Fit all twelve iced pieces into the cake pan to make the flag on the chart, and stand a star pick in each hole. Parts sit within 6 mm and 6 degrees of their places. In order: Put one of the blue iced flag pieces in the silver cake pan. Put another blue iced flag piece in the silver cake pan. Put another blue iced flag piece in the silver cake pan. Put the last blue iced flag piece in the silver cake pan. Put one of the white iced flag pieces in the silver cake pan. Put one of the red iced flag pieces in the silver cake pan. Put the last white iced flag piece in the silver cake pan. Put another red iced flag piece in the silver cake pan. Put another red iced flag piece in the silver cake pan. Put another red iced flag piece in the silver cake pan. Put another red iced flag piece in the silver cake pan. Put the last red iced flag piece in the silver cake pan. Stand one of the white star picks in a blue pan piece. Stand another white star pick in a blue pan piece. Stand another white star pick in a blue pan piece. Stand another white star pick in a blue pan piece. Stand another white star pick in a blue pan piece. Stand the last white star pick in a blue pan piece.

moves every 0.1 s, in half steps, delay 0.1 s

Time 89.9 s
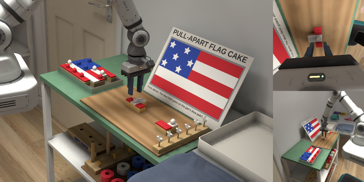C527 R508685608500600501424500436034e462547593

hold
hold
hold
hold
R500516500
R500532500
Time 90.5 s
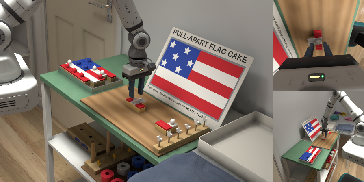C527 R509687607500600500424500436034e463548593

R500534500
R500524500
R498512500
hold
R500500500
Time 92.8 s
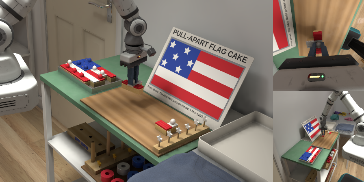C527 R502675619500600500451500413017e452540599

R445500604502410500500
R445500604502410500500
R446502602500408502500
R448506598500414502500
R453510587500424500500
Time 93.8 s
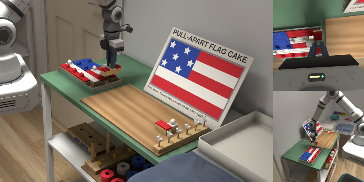C527 R481679659500600500565500424017e443544621

hold
hold
hold
R498516500
R498532500
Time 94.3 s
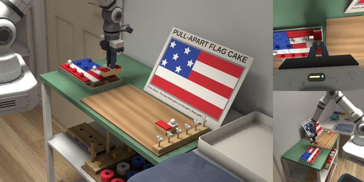C527 R481680658500600500564500423017e443545622

R500540500
R500536500
R500522498
hold
hold
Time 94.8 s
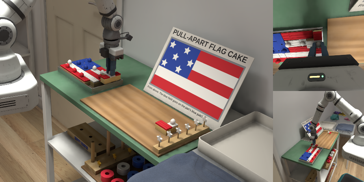C527 R481688658500600500564500423017e446549624

R500498500
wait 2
R498510502
R496520504
R496528504
R500528502
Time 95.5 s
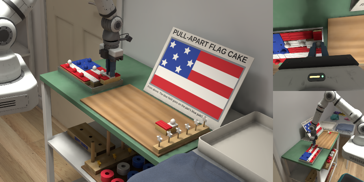C527 R481690659500600500564500423017e447552626

R500518500
hold
hold
R500500500500500500517
hold
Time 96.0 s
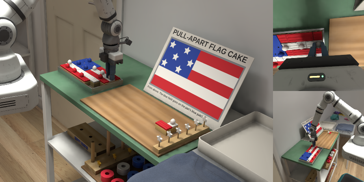C527 R481693659500600500564500423017e448553627

hold
hold
hold
hold
R500488500
R500464500
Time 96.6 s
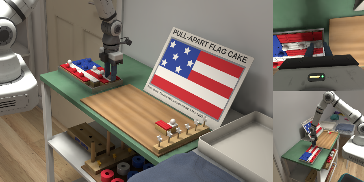C527 R481692659500600500564500423034e448553627

R509450485500508500500
R526450460500520500500
R544466433500534500500
R558482412500544500500
R566494402500548500500
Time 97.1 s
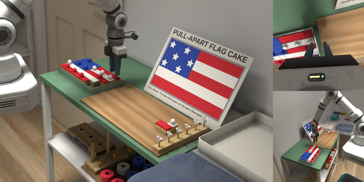C527 R489683647500600500546500411034e449546616

R568498399500550500500
R568500399498550500500
R568500399498550500500
R568500399500550500500
R568500399500550500500
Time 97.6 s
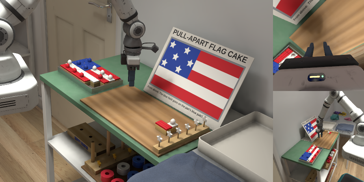C527 R507683621499600501503501400034e459547600

R568500399498550498500
R568500399498550498500
R568500399498550500500
R568500399500550500500
R568500399500550500500
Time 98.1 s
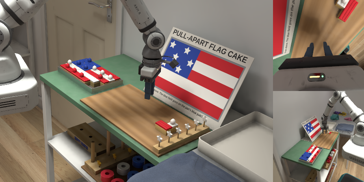C527 R525683595499600501458500409034e467551584

R568500399498550500500
R564502404498546498500
R557506414500542498500
R544512433500534498500
R531516456498522500500
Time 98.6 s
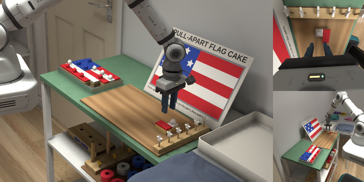C527 R540684572500600501426500432034e474560571

R517516477498512500500
hold
hold
hold
hold
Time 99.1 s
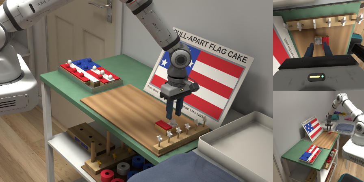C527 R543686569500600500423500436034e476562570

R500516500
R500532500
R500534500
R500524500
R500512500
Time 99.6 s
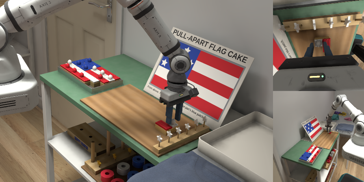C527 R543692569500600500423500436034e478566570

R500504500
hold
hold
R498500500500500500466
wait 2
R500498500
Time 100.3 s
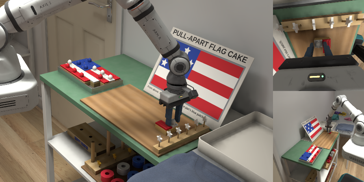C527 R542693569500600500423500436025e478566570

hold
hold
R500490500
R500472500
R500450500
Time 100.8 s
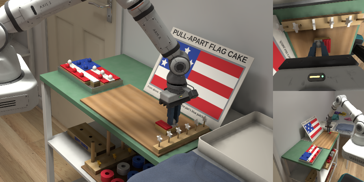C527 R543691569500600500423500436017e477565570

R500432500
R481430517
R453440551
R427460581
R414480594
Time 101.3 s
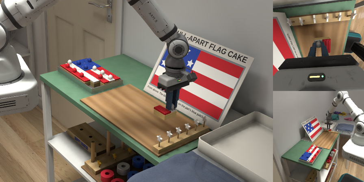C527 R537676576500600500423500436017e468551575

R410494596
R410500598
R410500598
R410500598
R410500598
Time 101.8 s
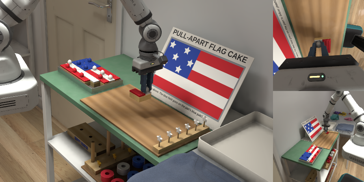C527 R513674601500600500423500436017e457541589

R408500598
R410500598
R410500598
R410500598
R410500598
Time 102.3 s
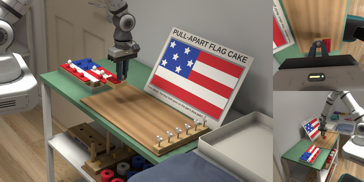C527 R489675626500600500423500436017e445536604

R416502594
R425510583
R442518564
R465526542
R483522521
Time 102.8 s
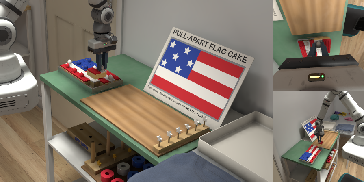C527 R470677646500600500423500436017e437537616

R495512508
hold
hold
hold
hold
R500516500
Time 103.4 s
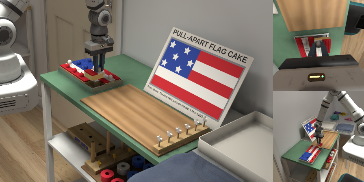C527 R469679648500600500423500436017e438539617

R498532500
R500538500
R500534502
R500530504
R501530508
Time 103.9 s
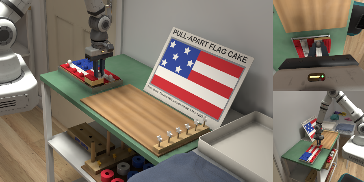C527 R469687648499600500423500436017e442544622

R500530506
R498530502
R500518500
hold
R500502500
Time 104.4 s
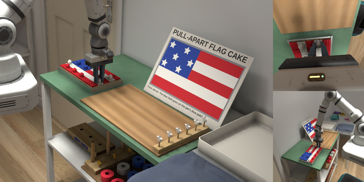C527 R469693649500600500423500436017e444548624

hold
R500502500500500500510
R500502500500500500505
hold
hold
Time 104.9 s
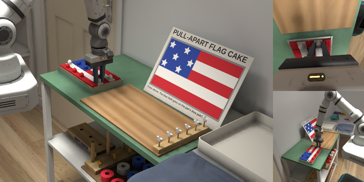C527 R469693649500600500423500436022e444548625

R500496500
R500476500
R502452498
R517434485
R540432467
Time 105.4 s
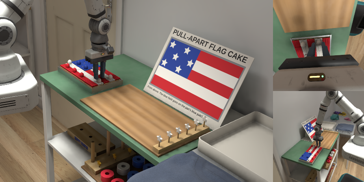C527 R470685649500600500423500436022e441542620

R569450445
R592474430
R603492421
R605498419
R603500419
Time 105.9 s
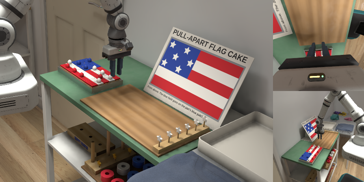C527 R493678631499600501423500436022e450541606

R603500419
R605500417
R605500419
R605500419
R605500419
